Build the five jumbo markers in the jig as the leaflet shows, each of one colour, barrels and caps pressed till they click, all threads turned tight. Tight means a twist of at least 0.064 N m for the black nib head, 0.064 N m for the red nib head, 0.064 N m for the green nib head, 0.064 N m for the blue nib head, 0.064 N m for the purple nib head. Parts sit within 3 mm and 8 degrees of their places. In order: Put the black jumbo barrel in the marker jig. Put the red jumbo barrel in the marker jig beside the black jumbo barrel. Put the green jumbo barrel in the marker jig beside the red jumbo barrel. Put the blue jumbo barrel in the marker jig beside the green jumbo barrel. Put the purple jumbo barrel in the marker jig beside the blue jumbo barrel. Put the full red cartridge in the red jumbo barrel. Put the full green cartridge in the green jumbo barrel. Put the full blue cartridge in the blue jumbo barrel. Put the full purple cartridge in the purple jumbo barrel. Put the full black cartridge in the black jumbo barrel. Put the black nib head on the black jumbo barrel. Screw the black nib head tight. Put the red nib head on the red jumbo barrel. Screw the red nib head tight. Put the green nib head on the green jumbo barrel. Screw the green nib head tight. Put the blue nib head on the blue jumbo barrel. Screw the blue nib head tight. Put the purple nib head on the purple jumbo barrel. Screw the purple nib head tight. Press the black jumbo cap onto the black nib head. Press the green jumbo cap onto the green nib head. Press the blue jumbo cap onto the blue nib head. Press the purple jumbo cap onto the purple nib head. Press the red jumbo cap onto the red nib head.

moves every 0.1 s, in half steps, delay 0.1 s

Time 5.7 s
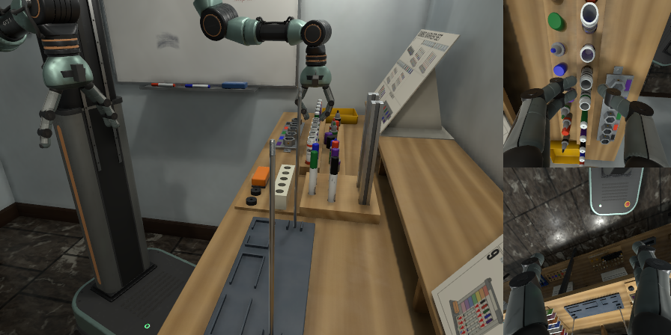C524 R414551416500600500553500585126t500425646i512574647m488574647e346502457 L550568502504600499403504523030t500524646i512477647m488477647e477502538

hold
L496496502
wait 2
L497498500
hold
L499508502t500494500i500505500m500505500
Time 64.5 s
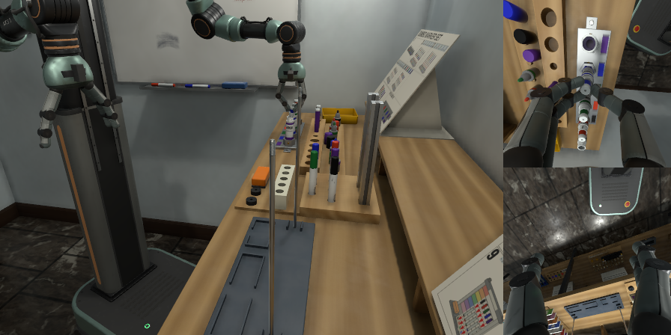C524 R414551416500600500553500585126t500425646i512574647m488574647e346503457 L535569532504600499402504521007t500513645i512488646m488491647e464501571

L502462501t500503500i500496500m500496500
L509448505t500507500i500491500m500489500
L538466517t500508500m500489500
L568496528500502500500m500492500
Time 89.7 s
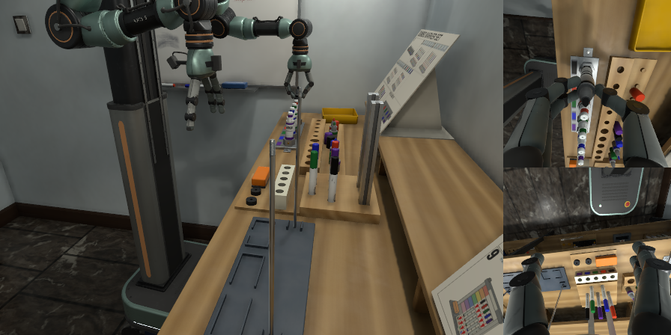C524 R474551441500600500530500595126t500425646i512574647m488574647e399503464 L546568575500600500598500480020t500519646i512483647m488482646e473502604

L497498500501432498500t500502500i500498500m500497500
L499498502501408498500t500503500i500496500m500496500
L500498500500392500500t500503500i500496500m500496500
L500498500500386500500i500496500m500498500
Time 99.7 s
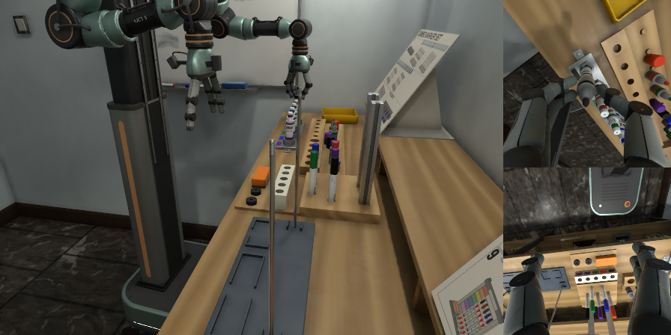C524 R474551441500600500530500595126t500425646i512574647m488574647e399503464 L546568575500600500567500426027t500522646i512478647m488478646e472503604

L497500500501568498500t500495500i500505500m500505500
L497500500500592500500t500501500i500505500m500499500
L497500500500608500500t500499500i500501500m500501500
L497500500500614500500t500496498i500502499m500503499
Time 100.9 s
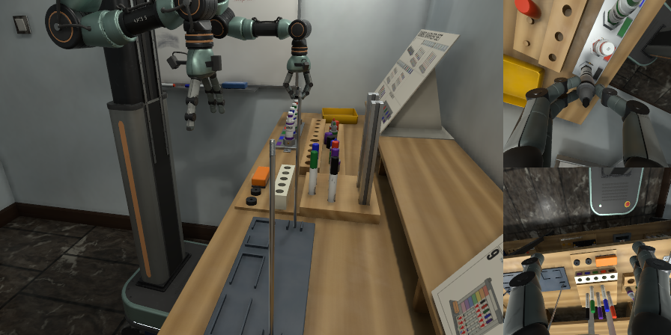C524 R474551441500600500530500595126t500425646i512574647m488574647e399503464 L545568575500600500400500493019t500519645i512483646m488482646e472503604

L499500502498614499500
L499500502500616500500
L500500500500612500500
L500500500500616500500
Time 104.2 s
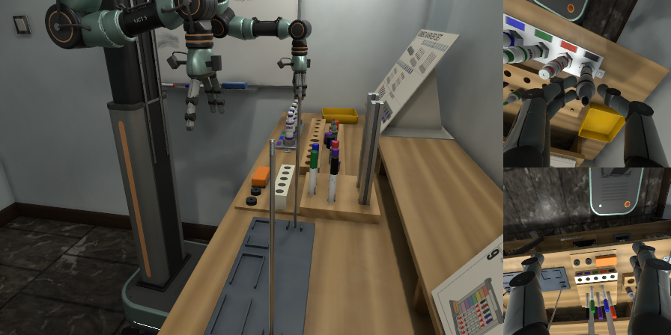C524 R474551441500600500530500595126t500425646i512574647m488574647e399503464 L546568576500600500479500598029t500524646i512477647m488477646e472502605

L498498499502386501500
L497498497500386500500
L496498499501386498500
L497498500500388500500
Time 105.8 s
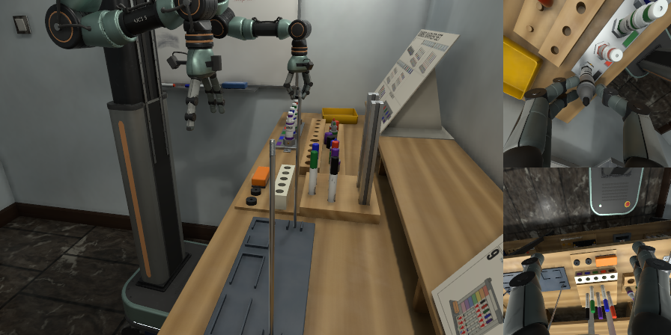C524 R474551441500600500530500595126t500425646i512574647m488574647e399503464 L545568575500600500405500468022t500520646i512481647m488481646e472503604

L499500502500606500500t500498499i500501500m500501500
L499500502500612500500t500493498i500502499m500501499
L499500502500612500500t500490497i500504498m500503499
L499500502498616499500t500489497i500506498m500505498
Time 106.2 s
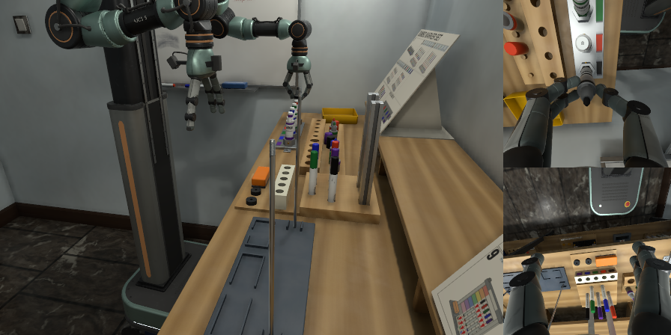C524 R474551441500600500530500595126t500425646i512574647m488574647e399503464 L546569576500600500410500544020t500520646i512482647m488482646e472503604

L500500500498612499500i500507498m500506498
L500500500500612500500t500491497
L500500500500614500500
L500500500500612500500
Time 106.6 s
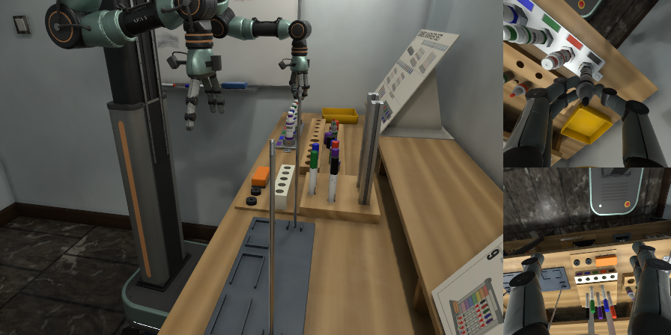C524 R474551441500600500530500595126t500425646i512574647m488574647e399503464 L546569576500600500473500596019t500518645i512482647m488482646e472502604

L498500499500614500500
L498500499500614500500
L498500499500616500500
L498500499500612500500
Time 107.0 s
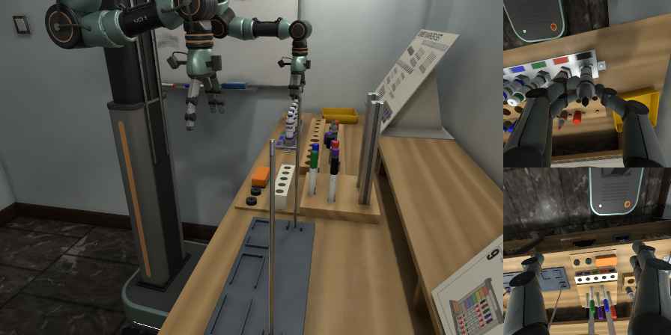C524 R474551441500600500530500595126t500425646i512574647m488574647e399503464 L546569576500600500555500584019t500518645i512482647m488482646e472503604

L498500499498612499500
L498500499498614499500
L498500499500614500500
L498500499500602500500
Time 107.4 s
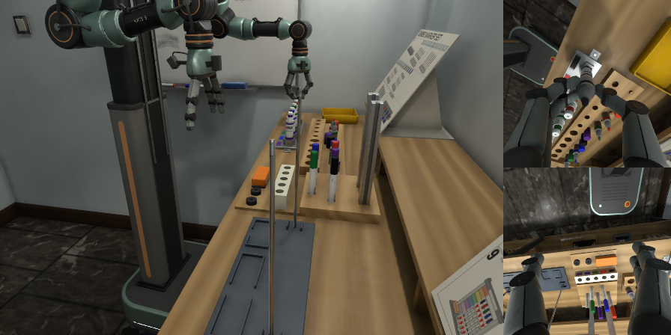C524 R474551441500600500530500595126t500425646i512574647m488574647e399503464 L546569575500600500599500515019t500518645i512482647m488482646e472503604

L498500499500558500500
L499500502i500509497m500504499
hold
hold
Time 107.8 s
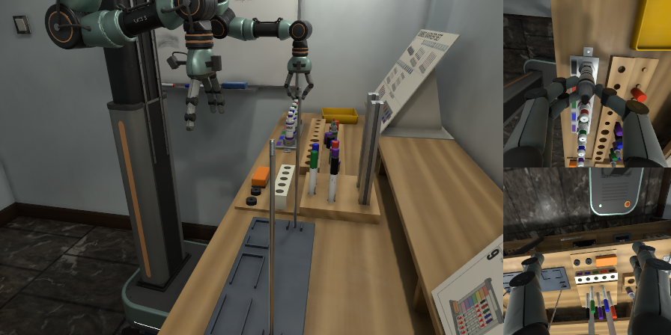C524 R474551441500600500530500595126t500425646i512574647m488574647e399503464 L546569575500600500598500479018t500518645i512481647m488485646e472503603

L500498503500498500500t500494498i500507498m500501500
L500496503t500499500i500502500m500501500
L499490502501498498500t500501500i500499500m500499500
L499482502t500502500i500498500m500498500
L499462502t500503500i500497500m500496500
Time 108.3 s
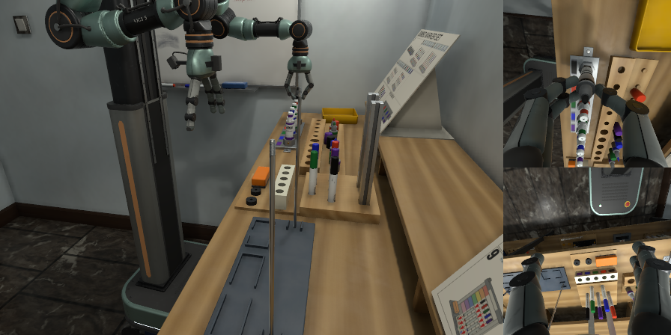C524 R474551441500600500530500595126t500425646i512574647m488574647e399503464 L546568575500600500598500480020t500519646i512480648m488484646e472503603

L500448500500492500500t500505499i500495499m500495499
L509450486500456500500t500511500i500491500m500489500
L516462472500418500500t500509500
L525484458499400502500i500495500m500492501
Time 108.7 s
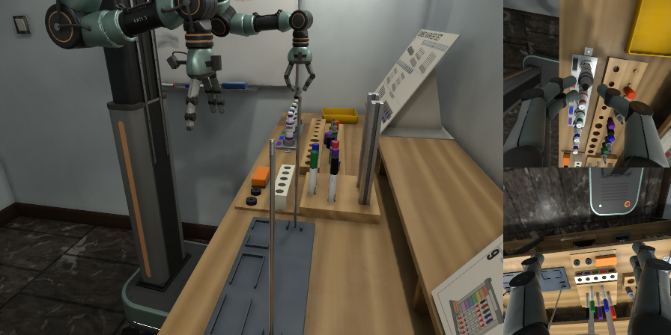C524 R474551442500600500530500595126t500425646i512574647m488574647e399503464 L547560575500600500600500494032t500525645i512475647m488478646e474501606

L531506451500398500500
L531516448500396500500
L531520448500394500500
L530522452500396500500
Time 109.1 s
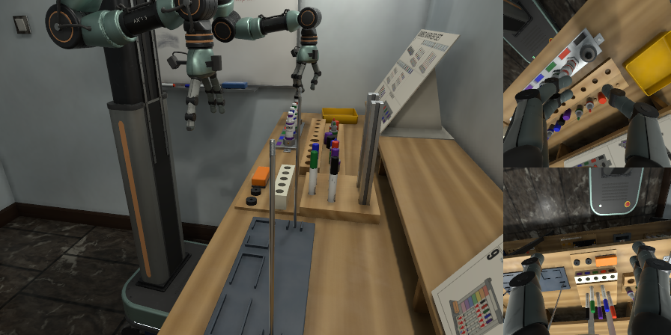C524 R474551441500600500530500595126t500425646i512574647m488574647e399503464 L553560565500600500577500564043t500531646i512470647m488471647e479507593

L530520452501398498500
L530520452501396498500
L530522449500394500500
L532524453500396500500
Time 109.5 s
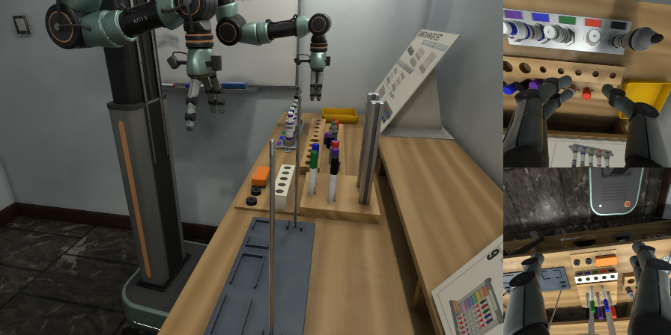C524 R474551441500600500530500595126t500425646i512574647m488574647e399503464 L560564554500600500510500600044t500531646i512470647m488471647e485509578

L533526457500396500500
L535528462500394500500
L536530467500396500500
L532530477501396498500
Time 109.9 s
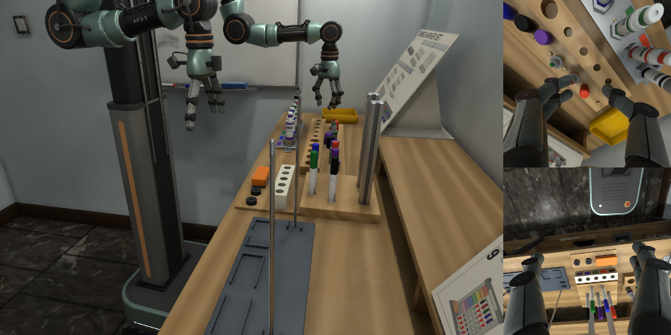C524 R474551441500600500530500595126t500425646i512574647m488574647e399502464 L568571545499600500437500578044t500531646i512470647m488471647e492507568

L526526485501402498500
L515514494500436497500
hold
hold
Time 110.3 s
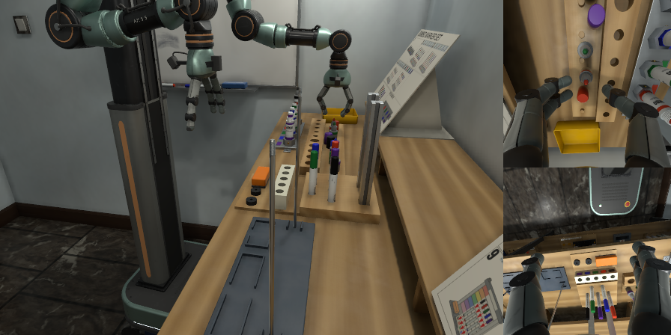C524 R474551441500600500530500595126t500425646i512574647m488574647e399502464 L574576541500600500403500524044t500531646i512470647m488471647e499505563

L497498500500500500500
hold
hold
L499528502t500495500i500505500m500504500
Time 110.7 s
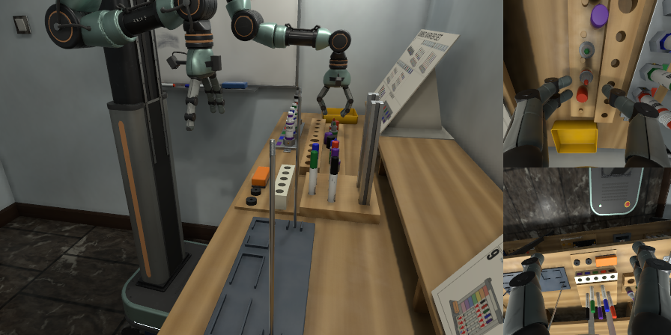C524 R474551441500600500530500595126t500425646i512574647m488574647e399502464 L574576541500600500402500522044t500531646i512470647m488471647e499505563

L499556502i500506500m500505500
L499558502t500494500m500505500
L499542502t500494500i500506500m500505500
L499526502t500494500i500506500m500505500
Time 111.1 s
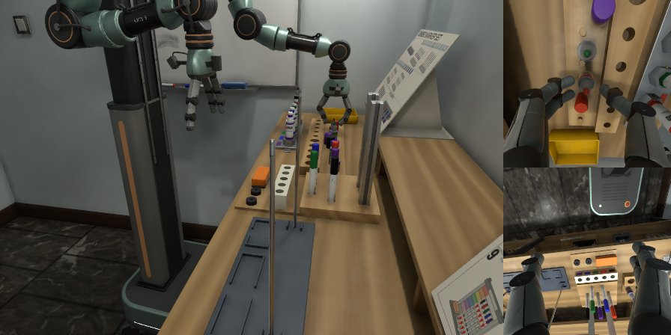C524 R474551441500600500530500595126t500425646i512574647m488574647e399502464 L574585541500600500403500522035t500526646i512475647m488475647e501504562

L497510500t500494500i500506500m500505500
Lt500494500i500506500m500505500
L497498500t500494500i500506500m500505500
Lt500500499i500501500m500505500
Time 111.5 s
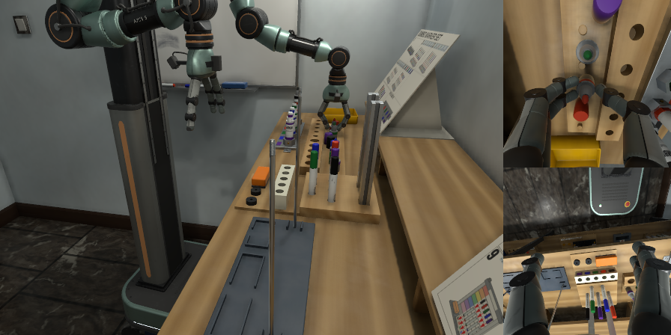C524 R474551441500600500530500595126t500425646i512574647m488574647e399502464 L574589541500600500403500522023t500520646i512480647m488480647e502504562

Lt500497499i500503499m500501500
Lt500493498i500506498m500503499
Lt500489497i500508497m500504498
Lt500492497i500506498
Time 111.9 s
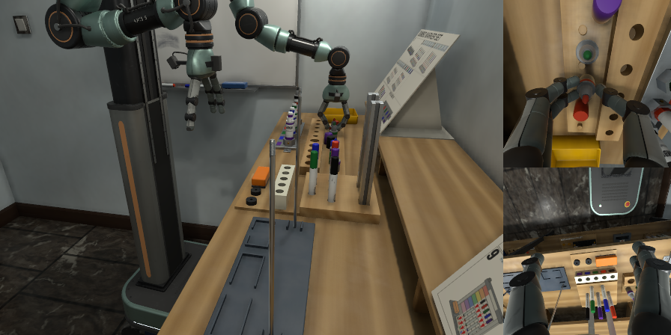C524 R474551441500600500530500595126t500425646i512574647m488574647e399502464 L574589541500600500403500522021t500519646i512481647m488482647e502504562

hold
L499494502i500507498
L499474502
L495454503500494500500
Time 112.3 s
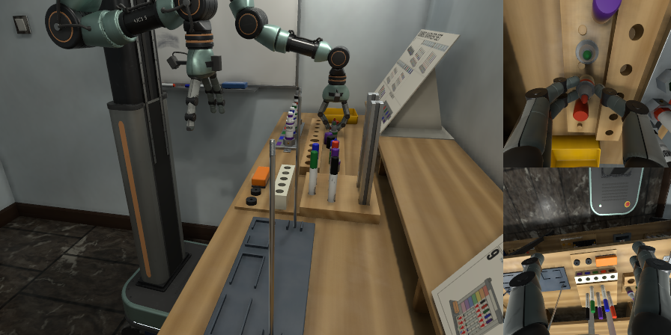C524 R474551441500600500530500595126t500425646i512574647m488574647e399502464 L574589541500600500403500522020t500518645i512481647m488482647e502504562

L481448513500458500500
L469452521500418500500m500505498
L461456527500400500500t500492497i500508497m500506498
L458456528500396500500t500491497i500509497
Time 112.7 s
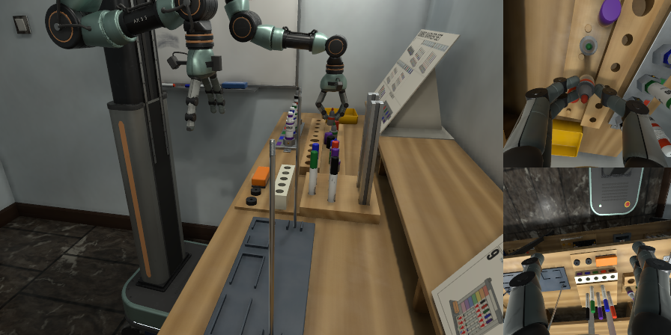C524 R474551441500600500530500595126t500425646i512574647m488574647e399502464 L571579544500600500400500492020t500518645i512481647m488482646e495506566

L458458528500396503500
L460460529500394503500
L458460528500394500500
L457460529500396500500
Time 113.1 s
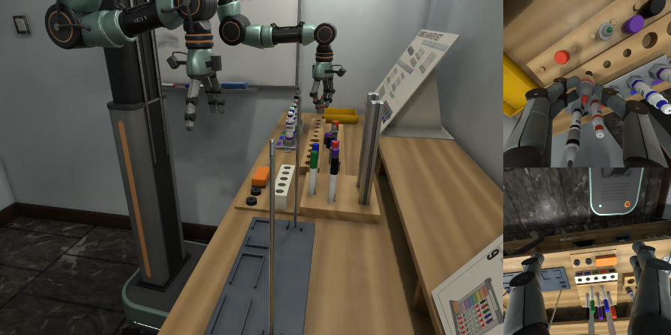C524 R474551441500600500530500595126t500425646i512574647m488574647e399503464 L562570550500600500434500425019t500518645i512482647m488482646e486509573

L458460528500398500500
L457462529502396501500
L451468527500394503500
L448478527499396502500
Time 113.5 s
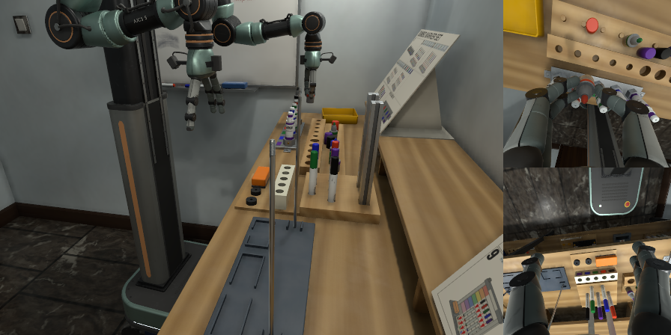C524 R474551441500600500530500595126t500425646i512574647m488574647e399503464 L553562556501600500506500400019t500518645i512482647m488482646e478509581

L453492521500398500500
L461500515502404501500
L478502508502440501500
L490500502
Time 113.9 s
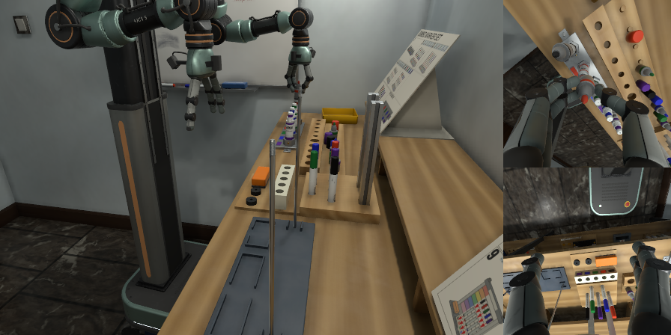C524 R474551441500600500530500595126t500425646i512574647m488574647e399503464 L544559560500600500572500431019t500518645i512482647m488482646e470508589

hold
L500500500499500502500
hold
hold
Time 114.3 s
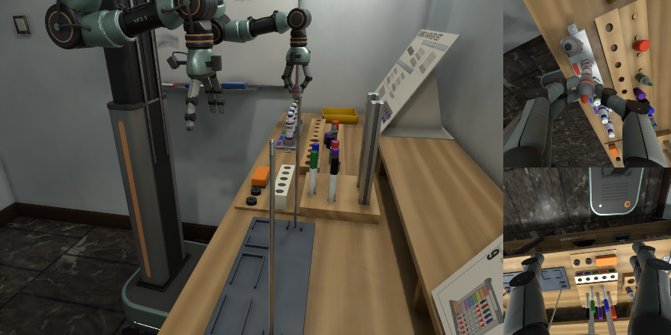C524 R474551441500600500530500595126t500425646i512574647m488574647e399503464 L543560560500600500579500439019t500518645i512482647m488482646e469508590

L497506500
L500516500
L500522500
L500520500501508498500
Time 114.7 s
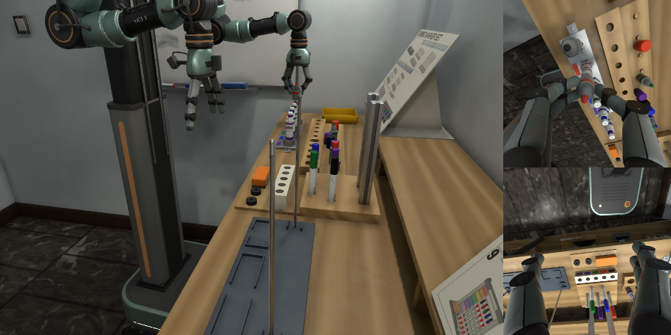C524 R474551441500600500530500595126t500425646i512574647m488574647e399503464 L543561561499600500579500439019t500518645i512482647m488482646e469508589

L497516500501546498500
L497510500498588499500
L497508500498610499500
L497506500500614500500
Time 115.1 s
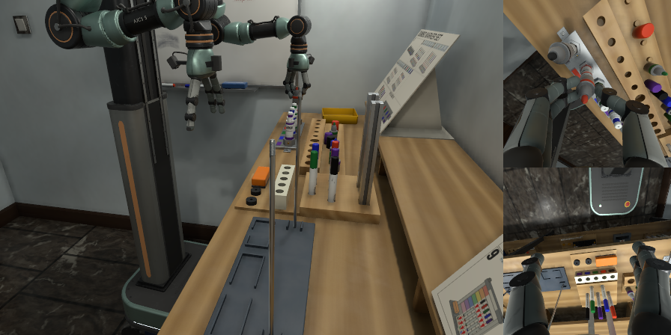C524 R474551441500600500530500595126t500425646i512574647m488574647e399503464 L543565561500600500555500416019t500518645i512482647m488482646e468508588

L496504499500614500500
L497502500498616499500
L497500500498614499500
L497500500500614500500
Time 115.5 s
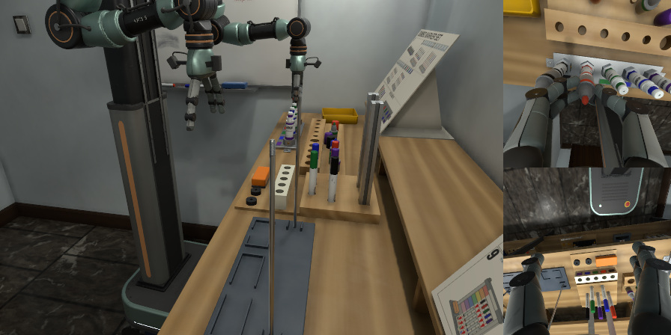C524 R474551441500600500530500595126t500425646i512574647m488574647e399503464 L542567561500600500474500404019t500518645i512482647m488482646e468508588

L499500502500616500500
L500500500500614500500
L497500500498612499500
L497500500498614499500
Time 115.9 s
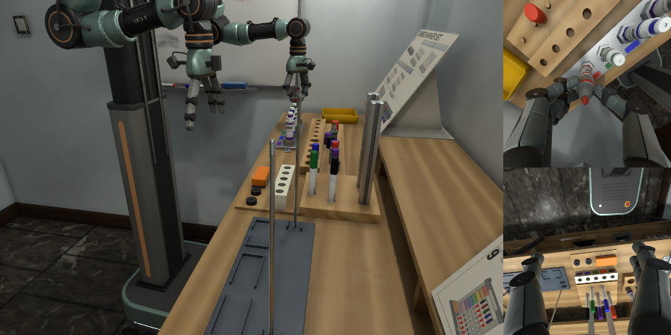C524 R474551441500600500530500595126t500425646i512574647m488574647e399503464 L542567561500600500410500456019t500518646i512482647m488482646e468508588

L499500502500616500500
L499500502500614500500
L499500502500612500500
L499500502500612500500
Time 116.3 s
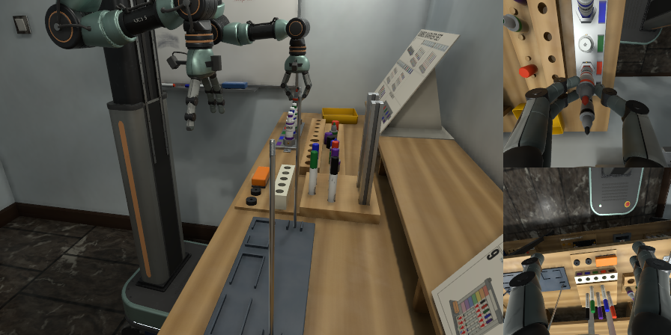C524 R474551441500600500530500595126t500425646i512574647m488574647e399503464 L542567561500600500408500539019t500518645i512482647m488482646e468508589

L499500502500616500500
L500500500500614500500
L500500500501612498500
L500500500501612498500
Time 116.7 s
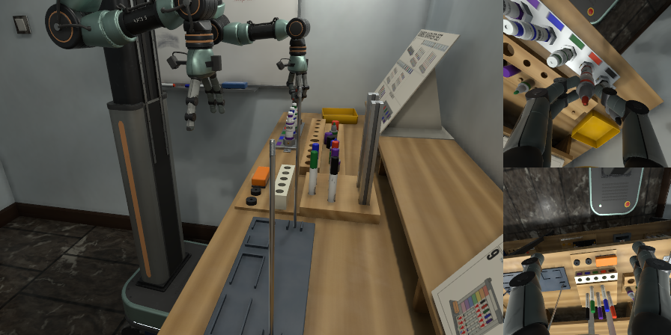C524 R474551441500600500530500595126t500425646i512574647m488574647e399503464 L542567561500600500468500595019t500518646i512482647m488482646e468508589

L498500499500614500500
L498500499500614500500
L500500500500612500500
L500500500500616500500
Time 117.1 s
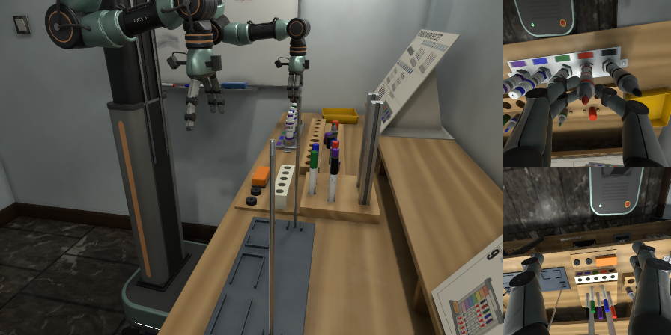C524 R474551441500600500530500595126t500425646i512574647m488574647e399503464 L543567561500600500549500587019t500518645i512482647m488482646e468508589

L498498499500616500500
L498500499500616500500
L498500499498614499500
L498498499498580499500
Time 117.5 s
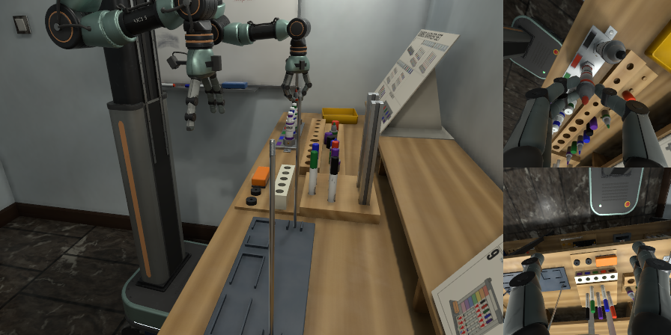C524 R474551441500600500530500595126t500425646i512574647m488574647e399503464 L543567561500600500598500520019t500518646i512482647m488482646e468508588

L498500499500536500500
hold
hold
L499498502498496499500t500492497i500507497
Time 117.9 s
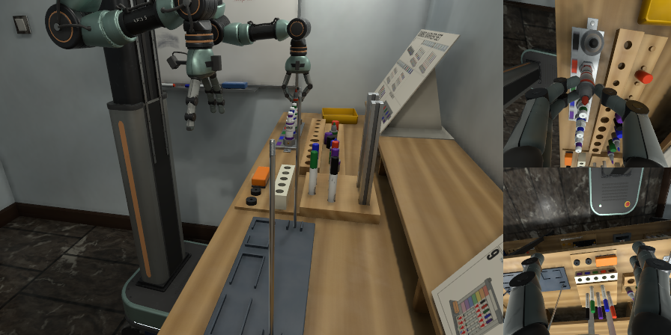C524 R474551441500600500530500595126t500425646i512574647m488574647e399503464 L543567561500600500599500484019t500518646i512482647m488482646e468508588

L499498502500490500500t500496499i500503499m500502499
L499498502500462500500t500501500i500499500m500499500
L500498500500432500500t500502500i500498500m500498500
L499498502501406498500t500503500i500497500m500497500
